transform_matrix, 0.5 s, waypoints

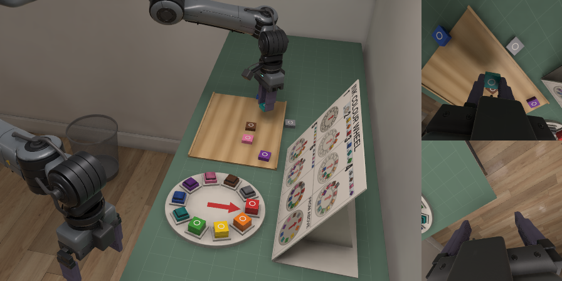R 349 -259 957, 0 0 -100, 0 -100 0, 94. L 318 517 876, 0 1 -100, 84 -55 -1, 31. Base. Camera 790 -589 1641, -41 68 -61, 85 53 2
right matrix: 1.000 0.000 0.000 0.349 0.000 -1.000 0.000 -0.259 0.000 0.000 -1.000 0.957; gripper: 0.094
left matrix: 0.549 0.836 -0.003 0.318 0.836 -0.549 0.006 0.517 0.003 -0.006 -1.000 0.876; gripper: 0.031
base: 0.000 0.000 0.000

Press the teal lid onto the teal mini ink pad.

left matrix: 0.541 0.841 0.000 0.324 0.841 -0.541 -0.001 0.323 -0.001 0.001 -1.000 0.875; gripper: 0.020
